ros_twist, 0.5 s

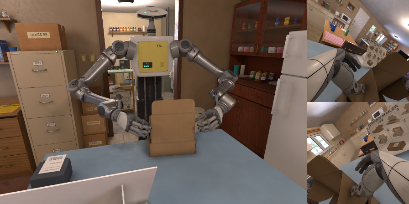R 645 -126 175, 5 94 -35, 100 -6 -2, 48, tips 13 19 134, 25 83 135, 6 83 135, -11 84 131. L 658 120 175, -6 -94 -35, -100 6 1, 48, tips 13 -19 134, 25 -83 136, 7 -83 135, -11 -84 131. Base. Camera 1403 -227 542, -94 16 -31, 18 98 -2

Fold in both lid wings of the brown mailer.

right_twist: {linear: {x: -0.004, y: 0.011, z: 0.000}, angular: {x: 0.00, y: 0.00, z: 0.00}}
right_gripper: {position: 0.034}
right_thumb: {thumb_x: 0.002, thumb_y: 0.017, thumb_z: 0.000}
right_index: {index_x: 0.000, index_y: -0.018, index_z: 0.000}
right_middle: {middle_x: -0.001, middle_y: -0.018, middle_z: 0.000}
right_ring: {ring_x: 0.000, ring_y: -0.019, ring_z: 0.000}
left_twist: {linear: {x: -0.005, y: -0.010, z: 0.000}, angular: {x: 0.00, y: 0.00, z: 0.00}}
left_gripper: {position: 0.033}
left_thumb: {thumb_x: 0.002, thumb_y: -0.019, thumb_z: 0.000}
left_index: {index_x: 0.000, index_y: 0.020, index_z: 0.001}
left_middle: {middle_x: 0.000, middle_y: 0.019, middle_z: 0.000}
left_ring: {ring_x: 0.000, ring_y: 0.019, ring_z: 0.000}
cmd_vel: {linear: {x: 0.000, y: 0.000}, angular: {z: 0.000}}
